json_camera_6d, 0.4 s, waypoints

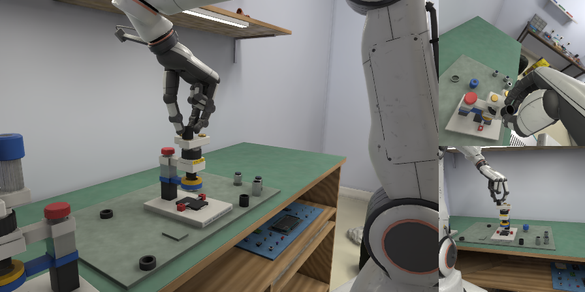R -79 -50 758, -4 97 23, 73 -13 67, 20, tips 21 47 176, 34 88 178, 9 88 177, -15 61 80, -31 59 72. Base. Camera 359, 1 -98 -21
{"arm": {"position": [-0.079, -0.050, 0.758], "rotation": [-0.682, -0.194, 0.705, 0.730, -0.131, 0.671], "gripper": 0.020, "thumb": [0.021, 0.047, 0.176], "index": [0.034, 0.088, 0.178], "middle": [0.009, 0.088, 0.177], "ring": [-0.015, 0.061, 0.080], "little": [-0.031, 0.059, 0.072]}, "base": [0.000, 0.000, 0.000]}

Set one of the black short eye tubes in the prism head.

{"arm": {"position": [-0.080, -0.049, 0.760], "rotation": [-0.479, -0.208, 0.853, 0.877, -0.080, 0.474], "gripper": 0.022, "thumb": [0.020, 0.045, 0.176], "index": [0.034, 0.090, 0.178], "middle": [0.009, 0.090, 0.177], "ring": [-0.014, 0.060, 0.079], "little": [-0.031, 0.059, 0.072]}, "base": [0.000, 0.000, 0.000]}
